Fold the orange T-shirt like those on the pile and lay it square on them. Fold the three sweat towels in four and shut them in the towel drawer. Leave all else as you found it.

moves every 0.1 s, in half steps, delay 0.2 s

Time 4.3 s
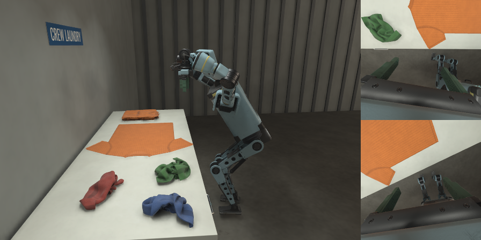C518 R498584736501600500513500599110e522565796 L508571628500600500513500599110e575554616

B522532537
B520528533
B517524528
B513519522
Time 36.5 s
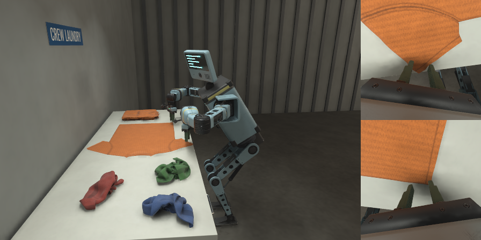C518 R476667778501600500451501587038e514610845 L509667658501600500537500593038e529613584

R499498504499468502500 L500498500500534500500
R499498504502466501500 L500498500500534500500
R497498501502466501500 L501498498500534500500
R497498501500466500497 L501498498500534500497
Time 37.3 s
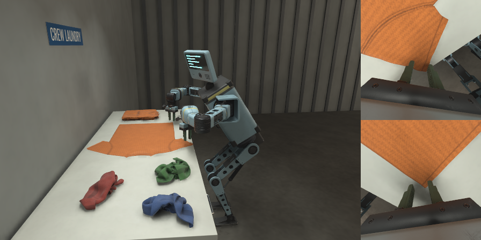C518 R475666779500600500414500552035e514610846 L509666657500600500579500562035e530612583

R496500505500466500500 L501500498500534500500
R496500505500466500500 L501500498500532500500
R496498505502466501500e500494500 L501500498500532500500
R496498505502468501500 L501500498500534500500
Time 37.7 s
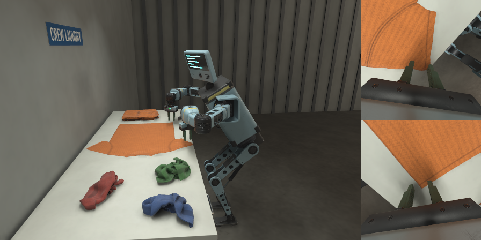C518 R475666780501600500404501527035e514611846 L509666657500600500592500539035e530612583

R497500503500468500500 L501500498500534500500
R496502505500468500500 L499500497500532500500
R496500505499474502500 L498498499500526500500
R497500503500482500500 L500498500500518500500
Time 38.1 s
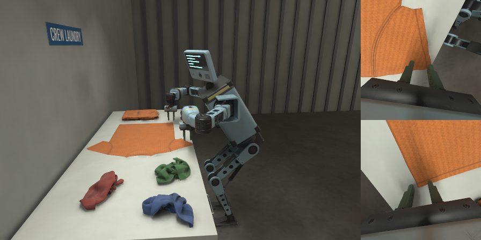C518 R474666781500600500400500502035e515610846 L509666656500600500599500514035e531612583

L500500500
R500500500500498500500
hold
hold
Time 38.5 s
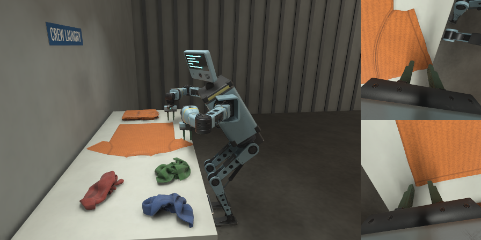C518 R473666782500600500400500494035e515610846 L509666656500600500600500506035e531612583

hold
R500516500 L501516498e503500499
R497530501 L501530496
R497536501 L501536496
R497534501 L501534496499500502500
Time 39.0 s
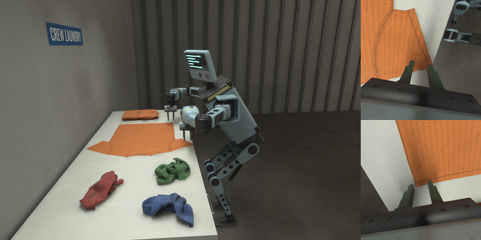C518 R473668782500600500400500494035e515612846 L509668656500600500600500506035e531613582

R499520502 L503520499
R500506500 L502506501500500500497
R500500500500500500497 L500500500500500500496
hold
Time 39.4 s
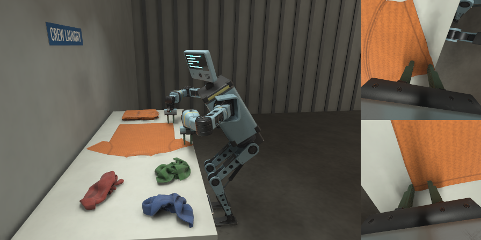C518 R473674782500600500400500494035e515613846 L510674655500600499600500506034e532615582

L500500500500500500503
hold
hold
hold
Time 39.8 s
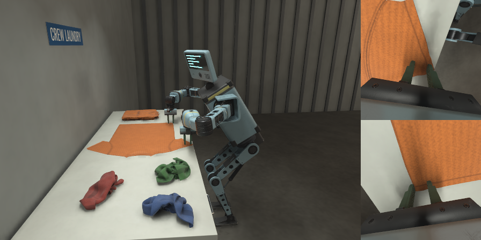C518 R473674782500600500400500494032e515613846 L510674655500600499600500506034e532615582

R500502500500500500503 L500502500
R500504500 L500504500
R500504500 L500506500
R500504500500500500497
R500506500
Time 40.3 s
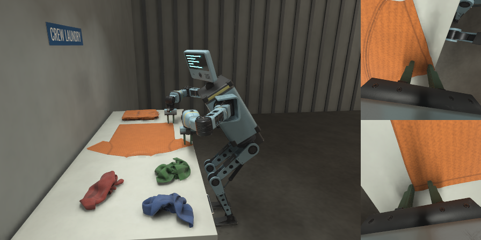C518 R473674782500600500400500494035e515613846 L510674655500600499600500506034e532615582

hold
R500506500501500498497 L498504499500500500496
R498506499
R497506501498500499497 L496506501500500500492
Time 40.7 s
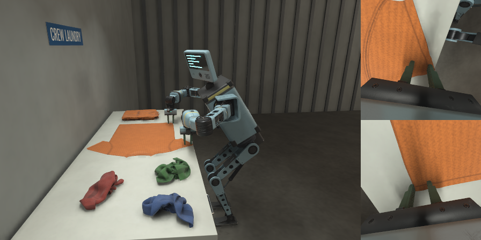C518 R473674782499600500400499494030e515613846 L510674655500600499600500506034e532615582

R496506501 L494504500
R496506501501500498496 L494504500500500500497
R496506499
R496506499501500498496 L494504498500500500496
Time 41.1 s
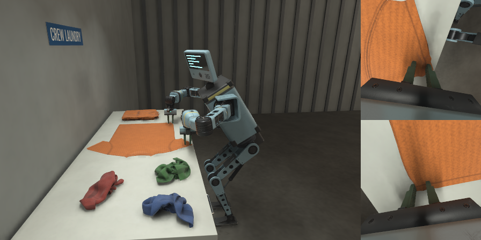C518 R472674782499600500400499494023e515614846 L509674655500600499600500506023e532615582

R496506501 L494504500
R496506501500500500497 L494504500500500500496
R494506500 L494504500
R496506499500500500496 L494506500500500500496
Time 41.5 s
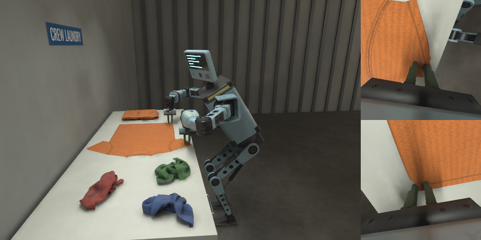C518 R471674782500600500400500494016e514614845 L508674655500600500600500507015e531615582

R496506499 L494504500
R496506499501500498494 L494504500500500500494
R492506499499500497494 L490506499500500500494
R494506500 L492504499
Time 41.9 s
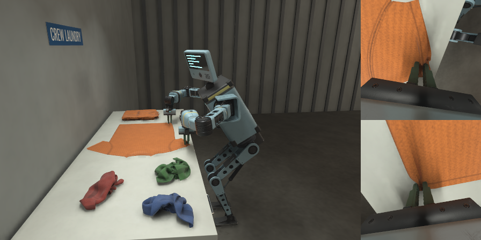C518 R470674782499600501400499494006e513614845 L507674655500600500600500506006e531615583

hold
R498506499
hold
L498506499
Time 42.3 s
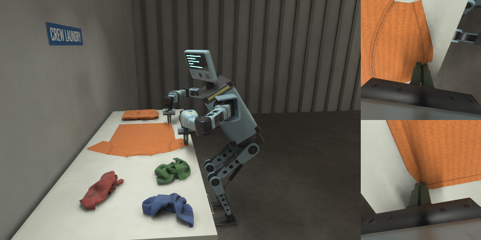C518 R469674782500600500400500494004e513614845 L506674655500600500600500507004e531615583

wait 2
R498498499 L498496499
R498490499 L498488499
R498482499 L498484499
R500480500 L500484500
L500490500
